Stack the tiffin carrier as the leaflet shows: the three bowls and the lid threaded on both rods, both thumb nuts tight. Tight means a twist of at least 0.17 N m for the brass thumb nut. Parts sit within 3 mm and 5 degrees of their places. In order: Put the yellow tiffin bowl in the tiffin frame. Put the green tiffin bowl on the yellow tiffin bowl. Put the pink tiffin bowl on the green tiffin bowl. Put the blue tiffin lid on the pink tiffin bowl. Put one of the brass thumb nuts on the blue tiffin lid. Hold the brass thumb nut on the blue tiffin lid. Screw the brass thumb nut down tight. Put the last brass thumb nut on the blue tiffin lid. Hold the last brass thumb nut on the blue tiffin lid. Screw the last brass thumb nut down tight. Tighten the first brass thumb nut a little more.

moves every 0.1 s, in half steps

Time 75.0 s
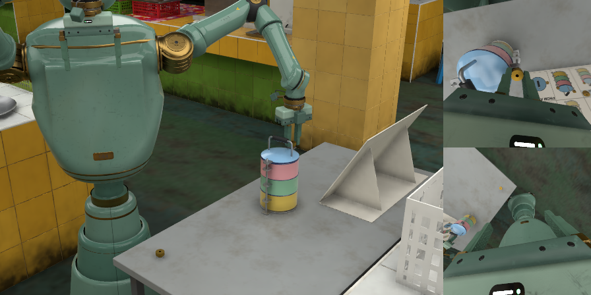C524 R422590571500600500402500480110e351548573 L554677655500600501589500546023e523575700

L498502499499614502500
L498502499499614502500e495528522
L498502499499612502500
L498502499499612502500
L498502499499614502500e496526515
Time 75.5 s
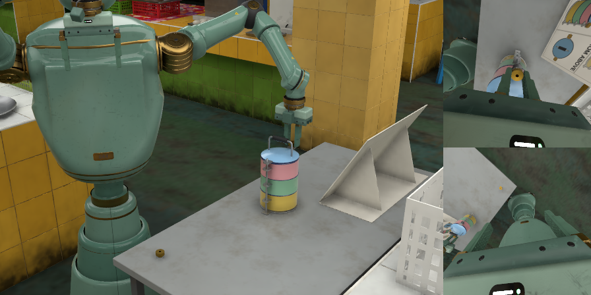C524 R422590571500600500402500480110e351548574 L554677655500600501575501434023e522581704

L497502497499614502500
L499502496499612502500
L499502496498614500500e495528514
L499502496498614500500
L499502496497614503500e493526514
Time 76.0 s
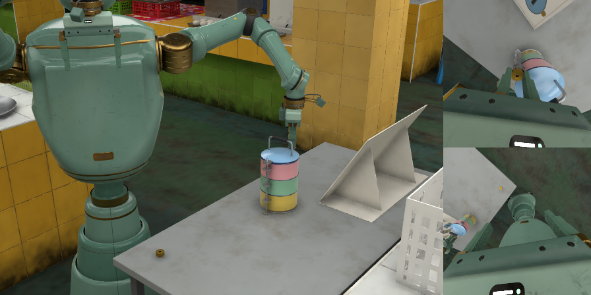C524 R422590571500600500402500480110e351548574 L554677655500600501475501403023e521588708

L499502496497604503516
L499502496498564500500
L498502499498522500500
hold
L500498502500490500500
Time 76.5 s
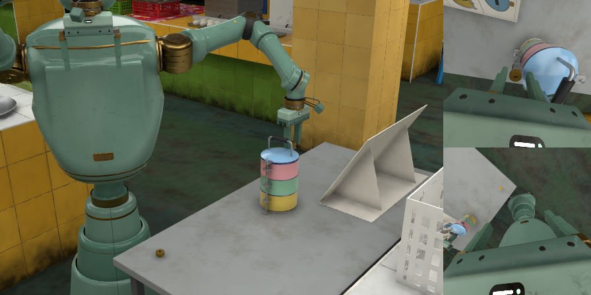C524 R422590570500600500402500480110e351548574 L554677654499600500431499427039e520591709

L500498500500450500500e501494498
L500500500500408500500
L499500502502388500500e504478491
L498498500502384500500
L500498500502384500500e505478488
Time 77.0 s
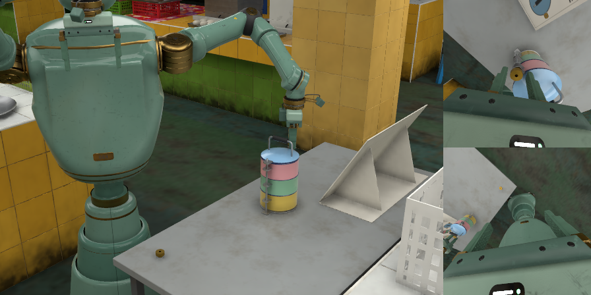C524 R422591571500600500402500480110e351548574 L554677654499600500495500400039e521586707

L500500500502384500500
L500500500500386500500
L498500500500386500500e503480489
L499498502502388500500
L500498500502388500500
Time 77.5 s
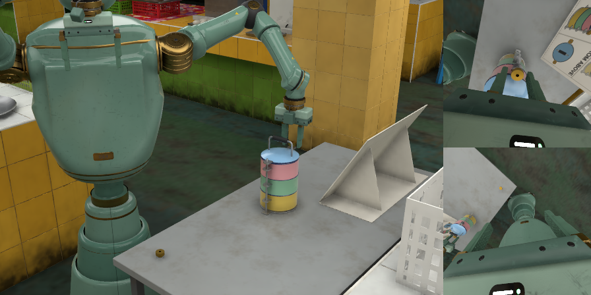C524 R422590571500600500402500480110e351548574 L554677655499600500592501461039e522580703

L500500500502386500500e504478485
L500500500500384500500
L499498502500384500500
L499498502502386500500e504476481
L498500500502388500500
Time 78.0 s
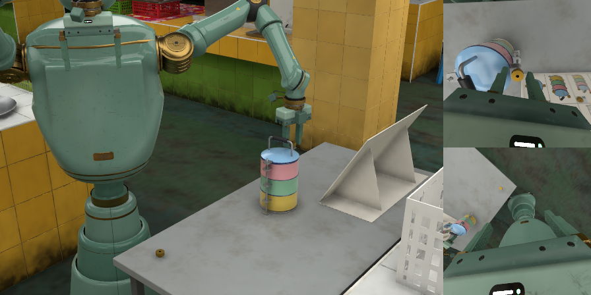C524 R422590571500600500402500480110e351548574 L554677655499600500583501556039e524573698

L500500500500394500500
L500498500500436500500
L500498500500476500500
hold
hold
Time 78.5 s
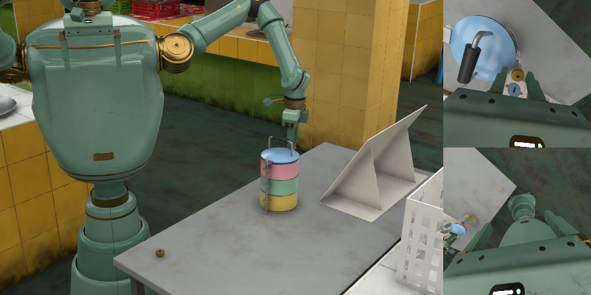C524 R422590570500600500402500480110e351548574 L554677654499600500534500594039e525570694

L500500502
L501500504500502500461
hold
hold
hold
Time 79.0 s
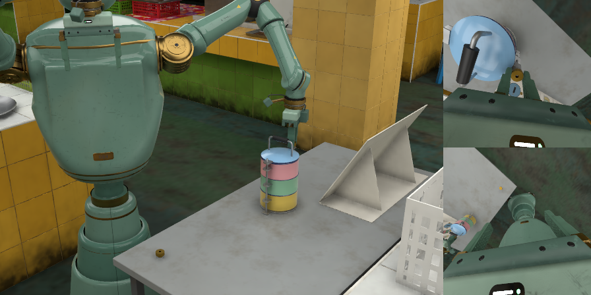C524 R422591570500600500402500480110e351548574 L554677655499600500535500594024e524570695

L500498500500506500500
L500498500500544500500
L500498500500586500500e495522524
L500498500500602500500
L500498500498604500500
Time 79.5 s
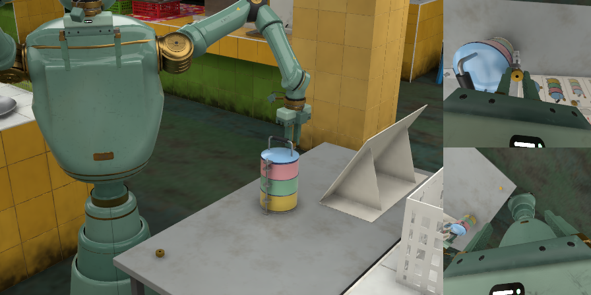C524 R422590571500600500402500480110e351548574 L554677655499600501584500554024e524574698

L500498500498604500500
L500498500498604500500e493524522
L500498500498606500500
L500498500498604500500
L500498498498604500500e494524518
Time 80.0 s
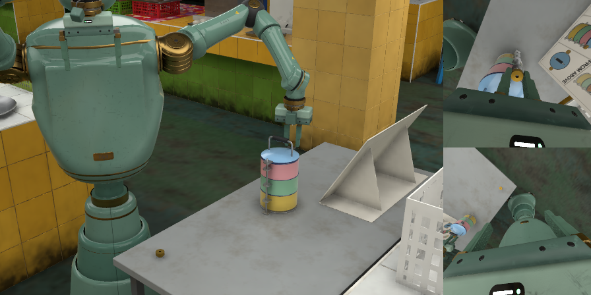C524 R422590571500600500402500480110e351548574 L554677655500600501591501458024e522579703

L500498498498604500500
L500498498498606500500
L500498498498606500500e495524514
L500498498498606500500
L500498498498606500500e495524514
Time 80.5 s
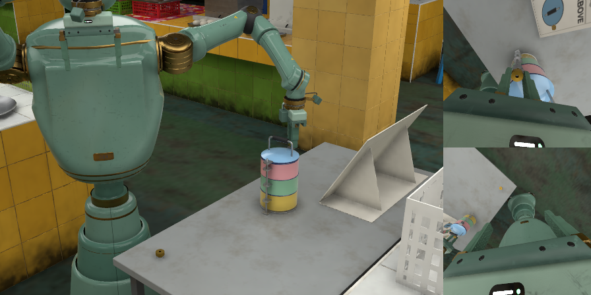C524 R422590571500600500402500480110e351548574 L554677655499600500512500401024e521585707

L500498498498604500500
L500498498498598500500e496522509
L500498498498558500500
L500498498498520500500
hold
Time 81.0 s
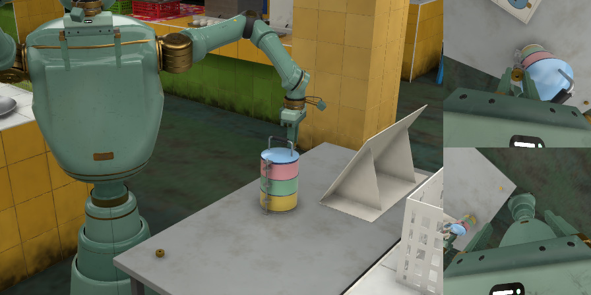C524 R422590571500600500402500480110e351548574 L554677655499600500456500410024e520590709

hold
L500498498500498500520
hold
hold
hold
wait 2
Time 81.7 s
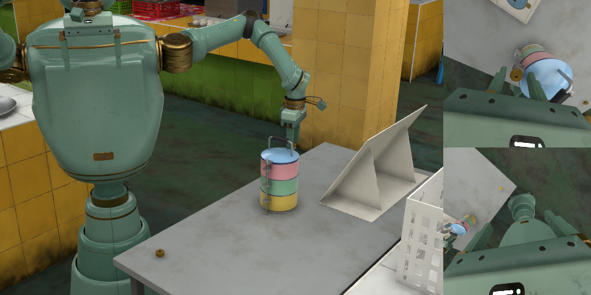C524 R422591570500600500402500480110e351548574 L555677654499600500456500410044e520590709

L500496502
L502474500500496500500
L508450492500492500500
L525432475500480500500
L535428457500466500500e520484472
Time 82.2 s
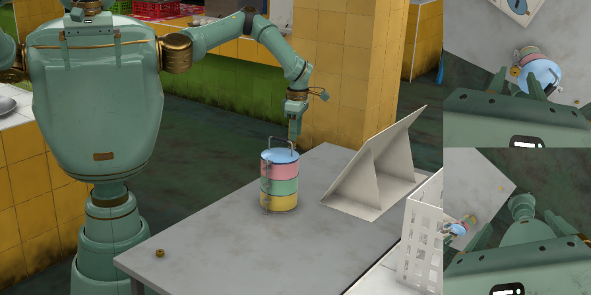C524 R422590571500600500402500480110e351548574 L556669653499600500461500408044e520586708

L507444437500454500500
L471464425500448500500
L440482424500450500500
L422494426500452500500
L419498429498454500500
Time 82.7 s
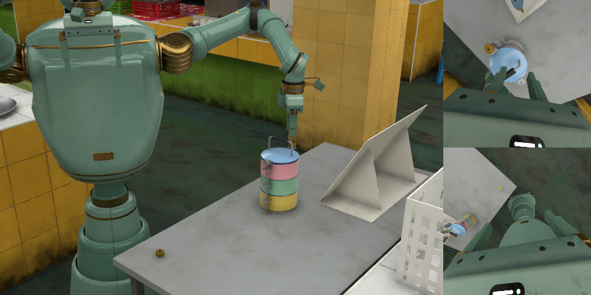C524 R422590570500600500402500480110e351548574 L548658633500600500508500400044e527580698

L417500430498456500500e527504457
L417500430500456500500e532516447
L419500429500456500500
L419500429498456500500
L417500430499456502500
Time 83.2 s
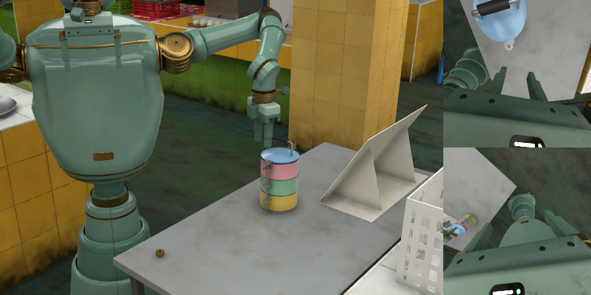C524 R422591570500600500402500480110e351548574 L526658613501600500548499412044e536585682

L417498430500454502500
L417500430500454500500
L418504431500454500500
L418510433500454500500e500602389
L417522436500452500500
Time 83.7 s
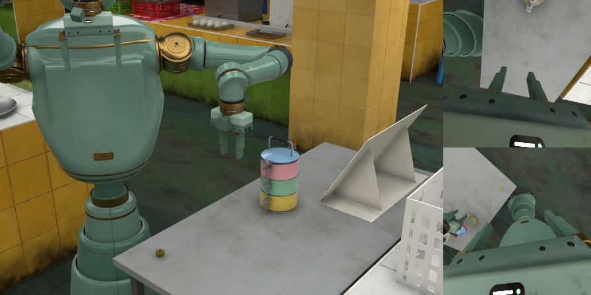C524 R422590570500600500402499480110e351548574 L503660594500600500581500441044e541610655

L418534442500452500500
L420548451498452500500
L424560459498452499500
L428570466500452500500
L431576471500454500500
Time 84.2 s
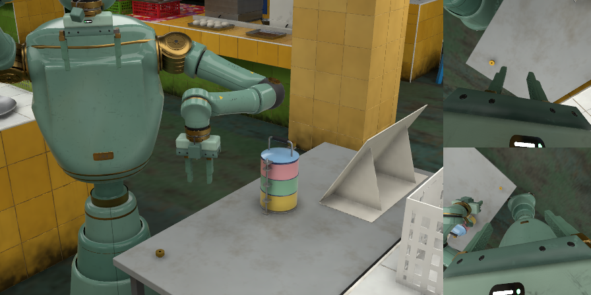C524 R422590570500600500402500480110e351548574 L481674580500600501599500483044e532627630

L434580473498456500500e453564458
L434578473498456500500e448564465
L434580473498456500500
L436580472498456500500
L441584477498460500500
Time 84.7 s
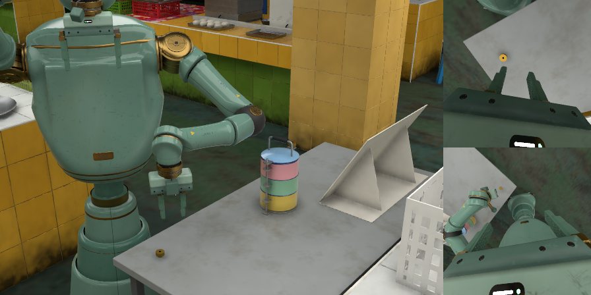C524 R422590570500600500402500480110e351548574 L463696572501600501597499525044e517644619

L450588481498466500500
L470578489498478500500
L489562497498490500500
L498536500
hold
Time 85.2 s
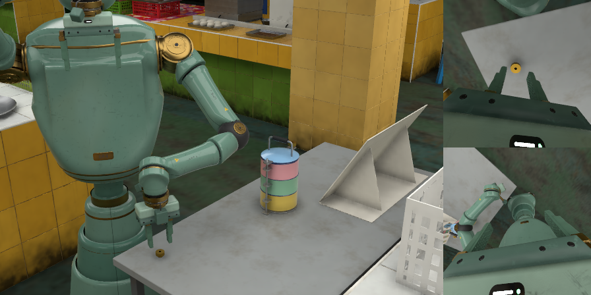C524 R422591570500600500402500480110e351548574 L455714569501600501591499542044e507653618

hold
hold
hold
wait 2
L502500501
hold
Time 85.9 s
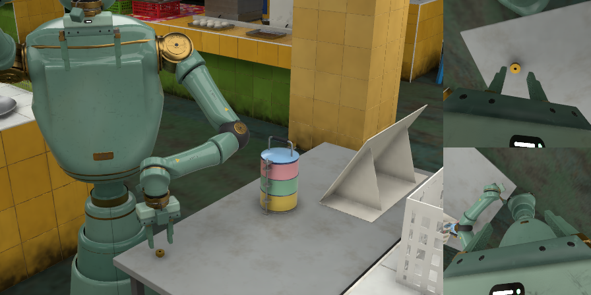C524 R422591570500600500402500480110e351548574 L455714569500600500591499542044e507653618

hold
hold
L496512499498498500500
L491522498
L493522498
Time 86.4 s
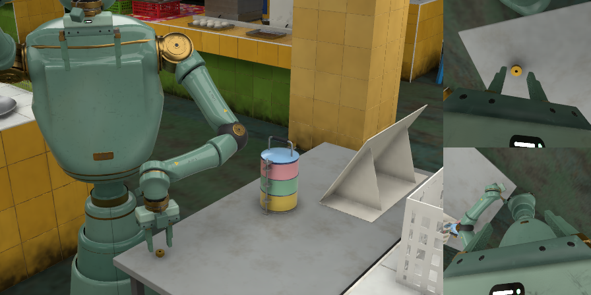C524 R422591570500600500402500480110e351548574 L455718568500600500590500543044e506654619

L498520499
L498520500
L500520502
hold
L500502500
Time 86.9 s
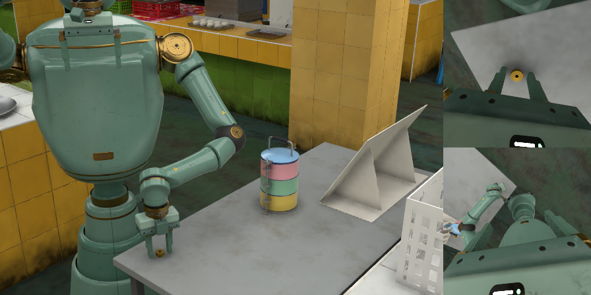C524 R422591570500600500402500480110e351548574 L454722568500600500590500543044e504656619

hold
L500500500500500500460
L500500500500500500460
L500498500500500500476
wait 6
L498498500
hold
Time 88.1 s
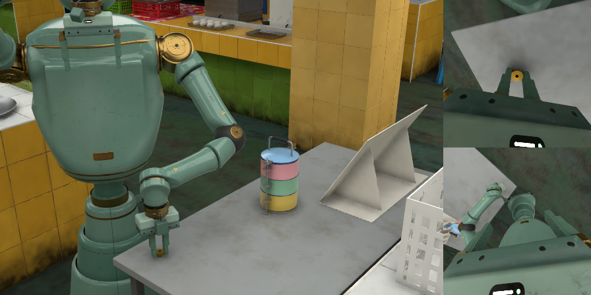C524 R422591570500600500402500480110e351548574 L454722568500600500590500543023e504656619

hold
hold
L500484500
L502466501
L511446510
L521430518
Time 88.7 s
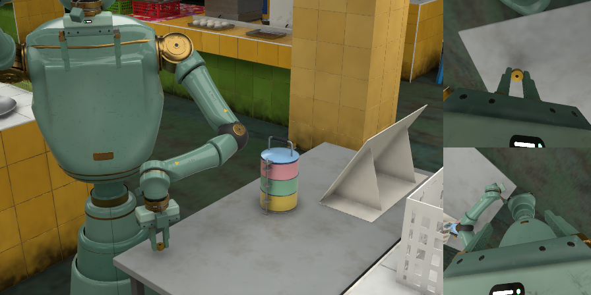C524 R422591570500600500402500480110e351548573 L455717568500600499590500543023e507654619

L533418525
L541414531502498501500
L545414534
L545412534502496500500e554448520
L543414535502494500500
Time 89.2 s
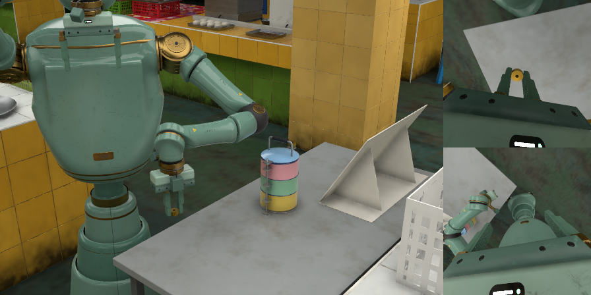C524 R422591570500600500402500480110e351548573 L466691577499600499590501544023e522640623

L545414534502494500500
L550416537502488500500
L554422543502478500500
L563442548502460501500
L575464556502440501500
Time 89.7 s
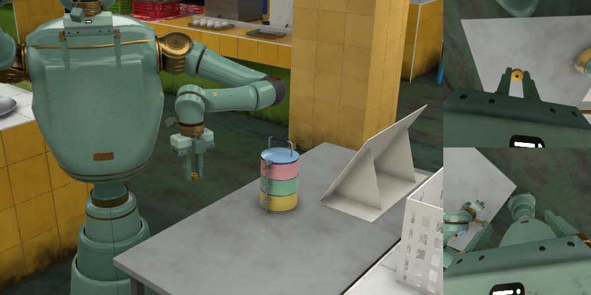C524 R422591570500600500402500480110e351548574 L479672586500600498583501556023e536622635

L581482563502424500500
L581494563502416500500
L583498562500414500500
L583500562500416500500
L583500564500416500500
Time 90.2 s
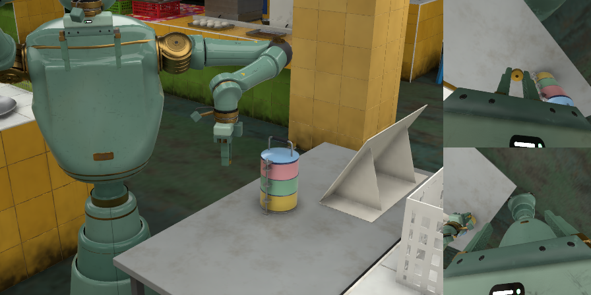C524 R422591570500600500402500480110e351548574 L504669605500600499513501599023e541601666

L583502562500416500500
L583504562500418500500
L583506562500424500500
L576506560500438500500
L566506552502454500500e476470537
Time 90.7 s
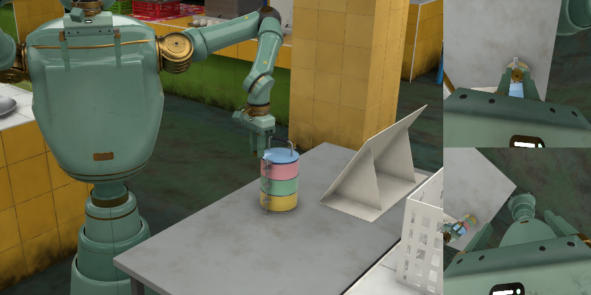C524 R422591571500600500402500480110e351548574 L526670622500600499443500582023e533581686

L551506539501468498500e484484527
L533502525500480498500e488490519
L515500513
hold
hold
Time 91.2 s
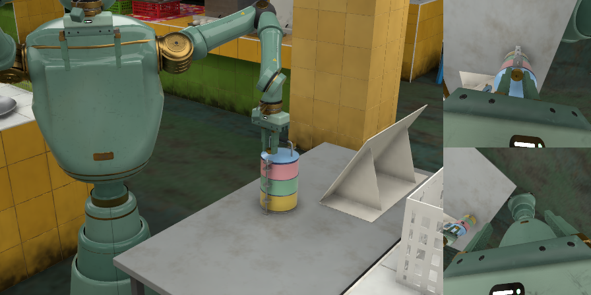C524 R422591571500600500402500480110e351548574 L534671628500600499430501571023e530579691

hold
hold
L488506486
L480512476502500501500
L486512485
L498510499
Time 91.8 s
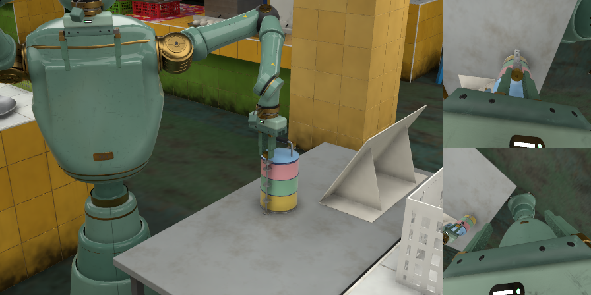C524 R422591570500600500402500480110e351548574 L532673625500600501430499572023e533581687

L501510506
L501510506
L500512502
L498512499
hold
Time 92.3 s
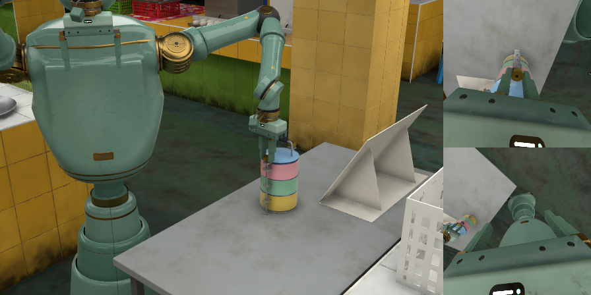C524 R422590571500600500402500480110e351548574 L532676626500600501430500571023e533582686

L500506498
hold
hold
L500506498500548500500
L500504498500596500500
L500504498500610502500e501512506
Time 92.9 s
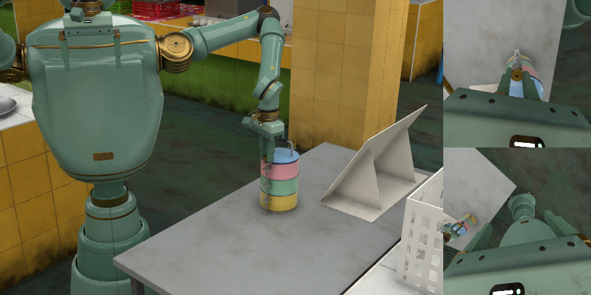C524 R422590571500600500402500480110e351548574 L532676626501600501459500591023e533582686

L500502498500612502500
L500502498500612500500
L500502498500614500500e500510502
L499502496500614502500
L499502496500614502500
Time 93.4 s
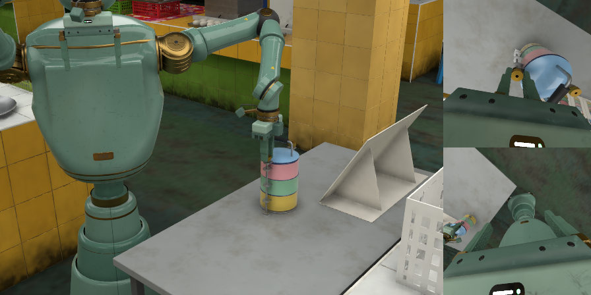C524 R422590571500600500402500480110e351548574 L532676626500600501561499580023e533584688

L499502496500612500500e501510504
L499502496498612500500
L499502496498614500500
L497502497500614500500e500510502
L497502497500614500500
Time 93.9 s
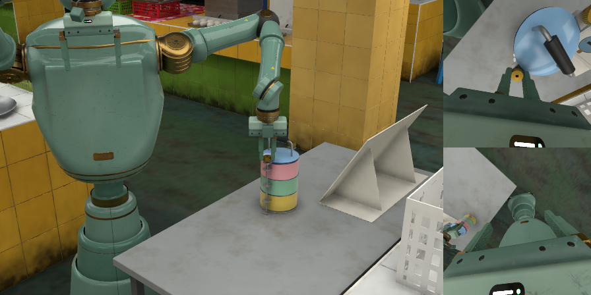C524 R422590571500600500402500480110e351548574 L532676626501600500599499485023e533586689

L497502497500614502500
L497502497500612502500e501510504
L497502497500612502500
L497502497500614502500
L497502497500612502500
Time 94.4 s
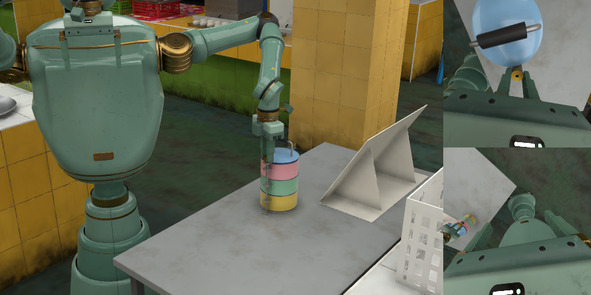C524 R422590571500600500402500480110e351548574 L532676626501600500534500406023e533588690

L497502497500614500500e501510504
L497502497498614500500
L497502497500614502500
L497502497500612502500e500510502
L497502497500612502500
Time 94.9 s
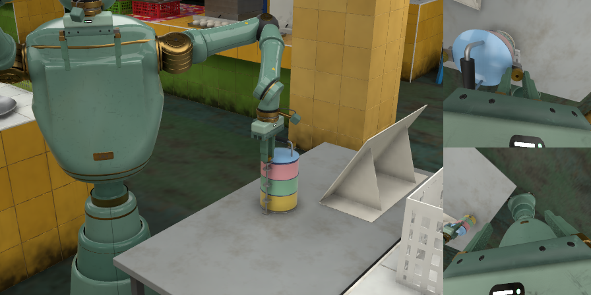C524 R422591571500600500402500480110e351548574 L532676626500600500433501426023e533589690

L497502497500612500500
L497502497499612502500e500510502
L497502497499606502500
L498502499498570500500
L498502499500532500500
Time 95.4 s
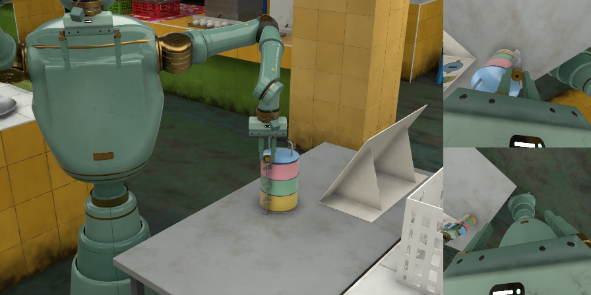C524 R422590571500600500402500480110e351548574 L532676626500600500400500510023e533591691

L498502499500516502500
L498502499500514502500
L498502499500514500500
L498502499498514500500
L498502499498514500500
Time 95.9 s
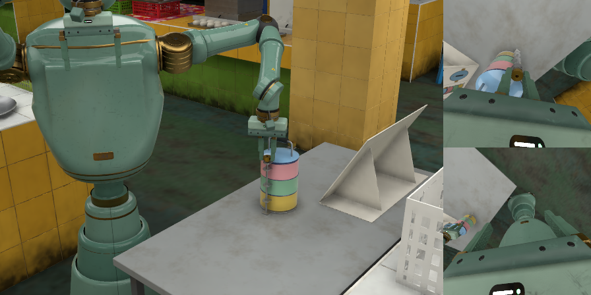C524 R422590571500600500402500480110e351548574 L532676626500600500403500522023e533591691

L498502499500512500500
L498502499500512500500
L498502499500514500500e500510502
L498500499500514502500e498520511
L498502499500512502500e498532509
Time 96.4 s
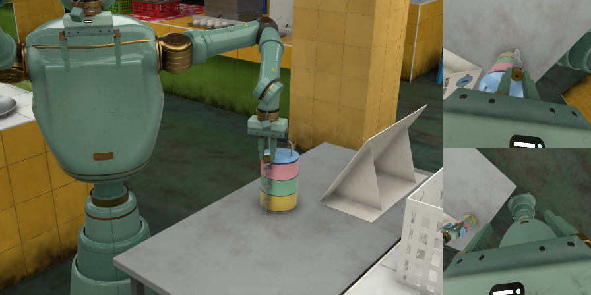C524 R422590571500600500402500480110e351548574 L532676626500600500406500534023e533593692

L500500502500512500500e493548520
L501498504500512500500e487574524
Re502500500 L498500500500514500500e483592523
L500500500500514500500e480594517
L498500500500514502500e478590510
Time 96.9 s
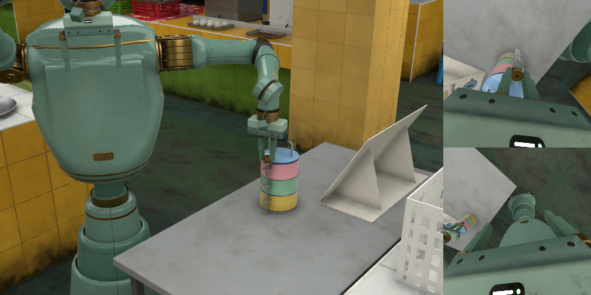C524 R422590571500600500402500480110e351548574 L532676626500600501411500546023e529613697

L497502497498510500516e481570498
L497502497498506500500
hold
hold
L500498500500472500500e501498498
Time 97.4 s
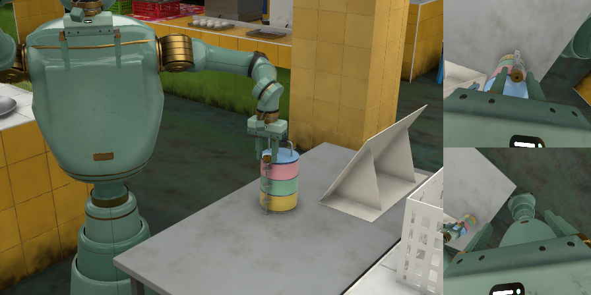C524 R422590570500600500402500480110e351548574 L532677625500600500414500551039e527622698

L500498500500426500500
L500500500500398500500e505484503
L498500500500388500500
L498498500500388500500e504484501
L500498500500388500500
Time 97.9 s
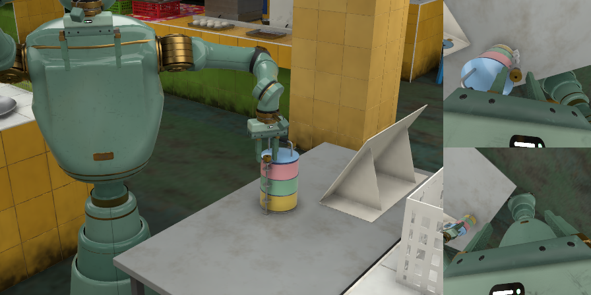C524 R422590570500600500402500480110e351548573 L532677625500600500407500463039e528617697

L500498502500386498500e503484503
L498500500500388498500e502492500
L500500500500386500500
L500500500500388500500e504484501
L500500500500388500500e502490501
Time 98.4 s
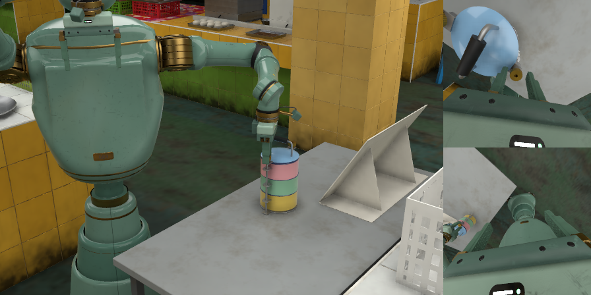C524 R422591570500600500402500480110e351548573 L532677626500600500490500400039e529613697

L500498500500388500500
L500498502500388500500e503484497
L500498500500388498500e502492500
L498500500500386500500
L498500500500388500500e503488497
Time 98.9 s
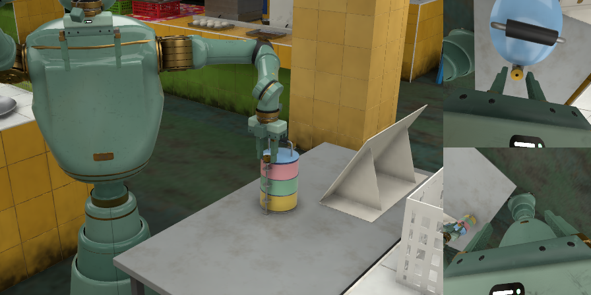C524 R422591571500600500402500480110e351548574 L532677625500600500584500445039e530609697

L500500500500388500500e502494500
L500500500500386500500
L500498502500386500500e501490498
L500498500500388500500
L498500500500388500500e503492497
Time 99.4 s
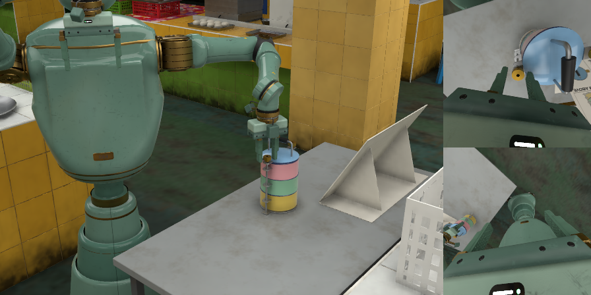C524 R422590571500600500402500480110e351548574 L532676625500600500587500549039e531606696

L498500500500386500500
L500498500500388500500e502490500
L500498500500388500500e500496502
L500500500500388498500
L498500500500388498500e501494498
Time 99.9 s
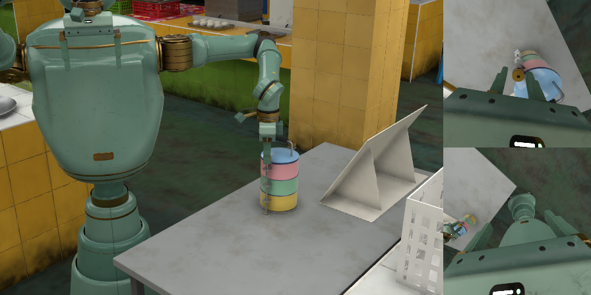C524 R422591571500600500402500480110e351548573 L532677625500600501497499600039e531604695

L498498500500388500500
L500498502498388500500e500492498
L500500502500412500500
L500500500500458500500
hold
